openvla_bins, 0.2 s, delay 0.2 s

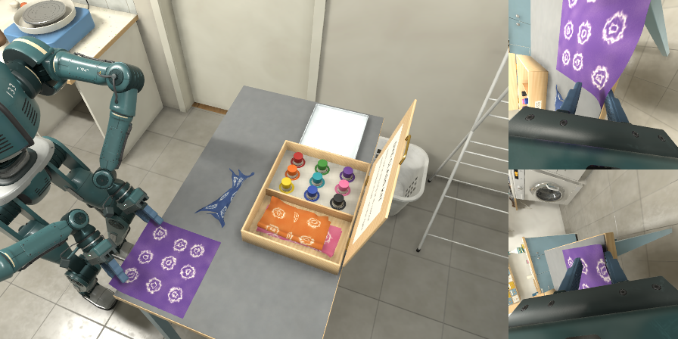R -390 316 1119, 56 81 17, -62 26 74, 42. L -315 166 1227, 66 69 30, -61 26 75, 42. Base. Camera 1091, -5 -61 -79

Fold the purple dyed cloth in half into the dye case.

125 129 131 128 128 128 43 125 129 131 128 128 128 45 128 128 128
